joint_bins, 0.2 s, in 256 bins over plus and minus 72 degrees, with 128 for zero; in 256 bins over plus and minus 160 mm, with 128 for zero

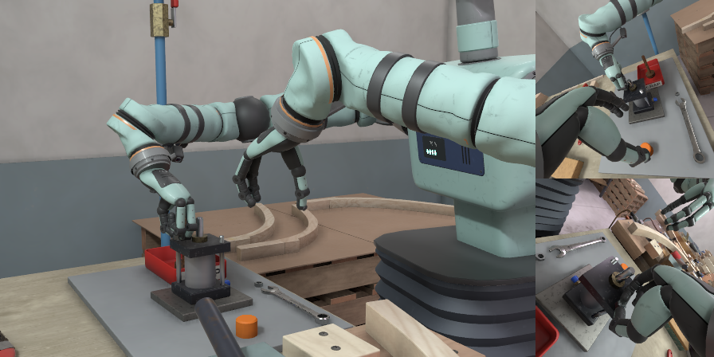R joints 85 31 -61 57 143 -97 -45, 564 -35 110, 0 0 -100, -38 92 0, 4, tips 14 26 90, 16 47 92, 6 37 59. L joints 67 69 -42 116 117 -76 37, 457 131 200, -19 -17 -97, -66 75 0, 60, tips 12 -3 104, 20 -76 105, 5 -75 105. Torso joints 221. Base. Camera 705 865 346, -30 -94 -15, -95 31 0

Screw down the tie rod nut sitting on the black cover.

125 138 126 148 110 154 152 0 128 129 127 128 126 128 128 128 126 128 128 128 128 128 128 128 190 128 128 128 128 128 128 128 128 128 128 128 128 128
